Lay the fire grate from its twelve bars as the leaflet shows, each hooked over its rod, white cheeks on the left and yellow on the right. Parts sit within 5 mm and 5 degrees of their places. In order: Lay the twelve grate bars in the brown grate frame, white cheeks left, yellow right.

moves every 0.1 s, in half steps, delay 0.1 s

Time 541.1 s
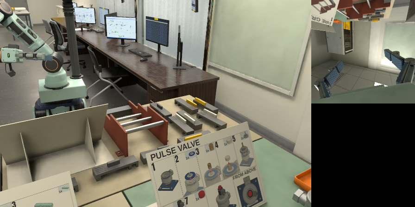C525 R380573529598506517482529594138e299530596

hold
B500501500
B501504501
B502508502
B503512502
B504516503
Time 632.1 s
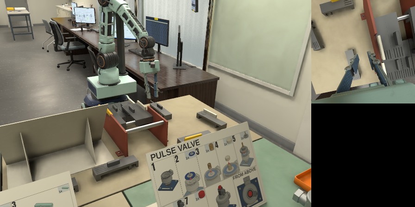C525 R500634570510597480412499452034e436512626

R534530592
R526536584
R521546571
R515546546
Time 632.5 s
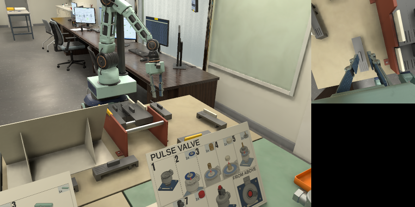C525 R507642589510597479412499452034e439512627

R510542520
R506528504
R502514499
R500502500499500498500
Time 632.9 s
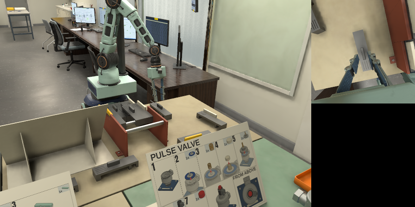C525 R509649593510597480412499452034e447514624

hold
R500498500
R501508497
R503522492
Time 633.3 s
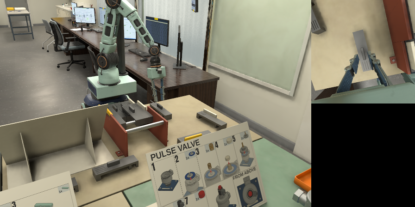C525 R509649593511597479412499452034e447514624

R506536489
R506542489499500498500
R506534493
R503520497
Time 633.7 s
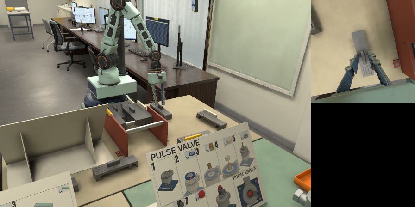C525 R510657591511597479412500452034e454516620

R501510497
hold
hold
hold
R500500500500500500466
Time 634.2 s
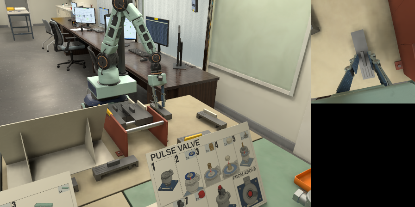C525 R510659591512597479412500452034e457517619

hold
hold
hold
hold
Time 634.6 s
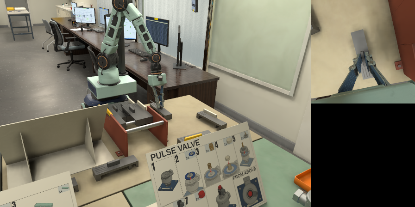C525 R511659591512597479412500452012e457517619

hold
R499490498
R498472496
R499444487
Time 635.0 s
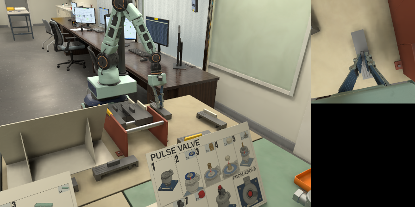C525 R510659591511597479412499452011e456517619

R498418473
R494400455
R491404441497500499500
R489412431
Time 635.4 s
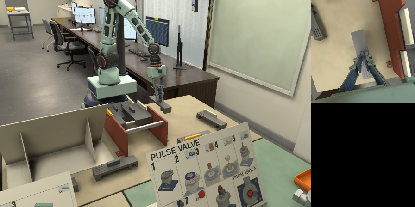C525 R509642584511597481413500452011e445513623

R485422426
R481428423
R476434419
R467440419
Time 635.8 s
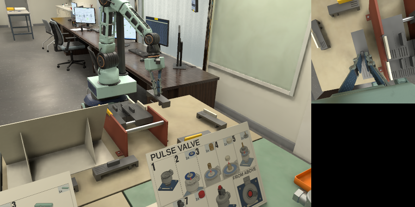C525 R505627567511598481413500451011e437512626

R457448421
R445458423
R434470428
R425484438
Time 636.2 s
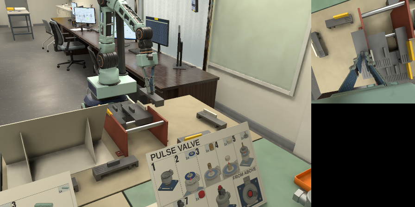C525 R495618550511597481413501451011e435512625

R416492444
R410498450
R410504459
R414516475498500501500
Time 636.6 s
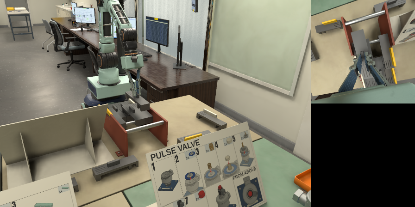C525 R476619538512597480413501451011e433512624

R423528493
R447532502
R472528505
R491520504
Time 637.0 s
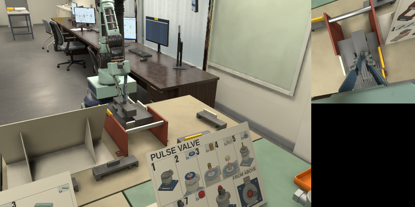C525 R462626536512597480413501451011e432512623

R497510503
R501500502
R501496502
hold
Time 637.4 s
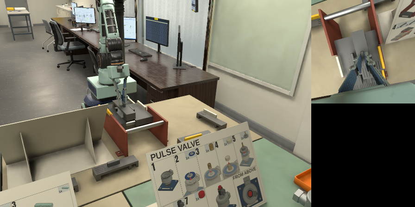C525 R461630536512597480413500451011e433512621

R499492503
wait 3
R499496503
R499502503
R499514503
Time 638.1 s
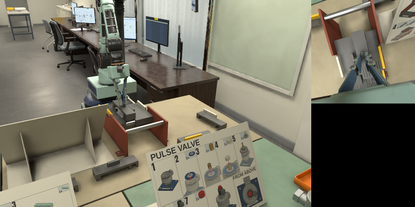C525 R461630537512597480413500451011e433512621

R498522501
R498528501
R498526501500502500500
R499520503
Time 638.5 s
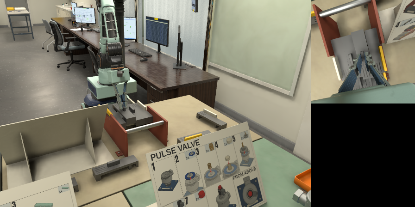C525 R461637536512597480413501451011e434513617

R499510503
R499500503
hold
R501494502
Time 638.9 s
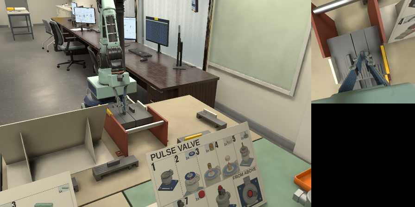C525 R461641537512597480412500452011e436514614

hold
R501502502500500500522
hold
hold
hold
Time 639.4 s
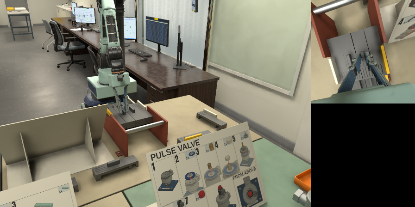C525 R461641537512597480412500452024e436514614

hold
R500500500
R500496500
R503480501
R510462504
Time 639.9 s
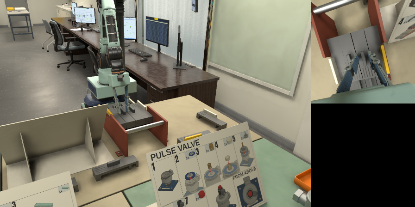C525 R461641537512597480412500452034e436514614

R535454512500498500500
R560454521497498499500
R585466528497498499500
R595482530499496498500
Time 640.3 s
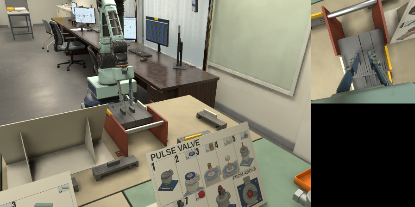C525 R469632539512597479413500451034e434512621

R602492532499496498500
R602498534499496498500
R603504535499496498500
R602508532497496497500
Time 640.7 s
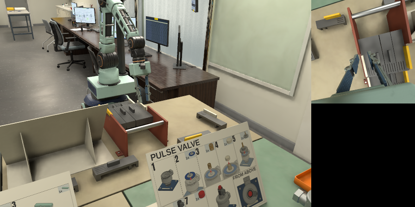C525 R491629546513597478414500449034e438513620

R601510530
R604512531498498496500
R604514531498496496500
R601516530497496497500
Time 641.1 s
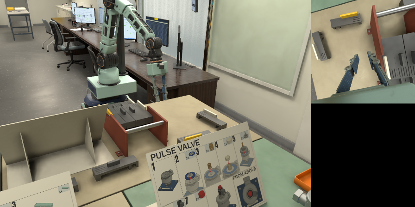C525 R513631552514596476415499447034e447515616

R604516531497496497500
R603518529
R603518529498496496500
R602520527
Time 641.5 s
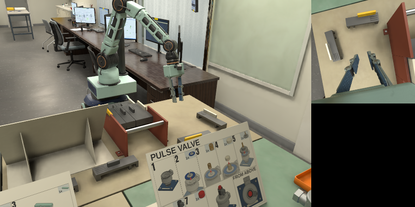C525 R536635559515596475416499446034e460520612

R602520527498496496500
R599522526497496497500
R599522524
R600526524498498496500
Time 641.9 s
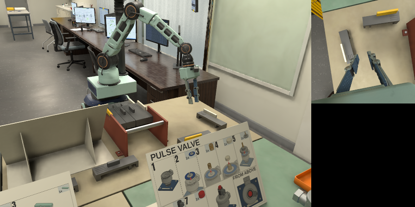C525 R559640564517595474418499443034e476528610

R595532521498496496500
R585536517
R559534506498498496500
R532530498
